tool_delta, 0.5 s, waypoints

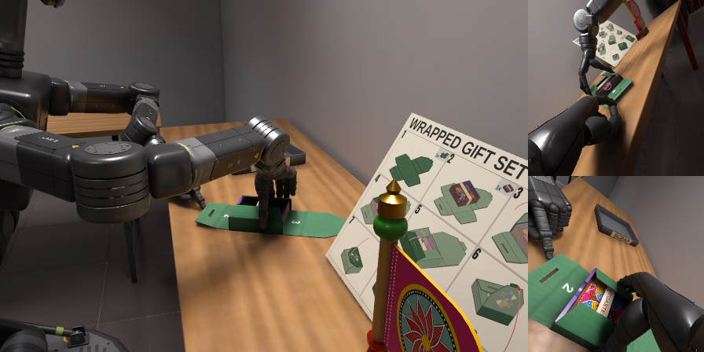R 6 424 919, 1 100 6, 20 -6 98, 96, tips 15 -22 118, 21 105 124, 4 104 126, -13 104 122, -28 99 105. L -191 459 1019, 25 95 -17, -80 30 52, 0, tips 33 -78 95, 28 -110 121, 6 -40 64, -10 -38 58, -22 -37 55. Base. Camera 1211, -1 35 94, 100 2 0

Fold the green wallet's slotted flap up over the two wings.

R501499505501500500500t496514504i500481504m501484500r500493502l500501500 L493480485500500500500t500500500i500499500m500500501r500500500l500500501 B500500500
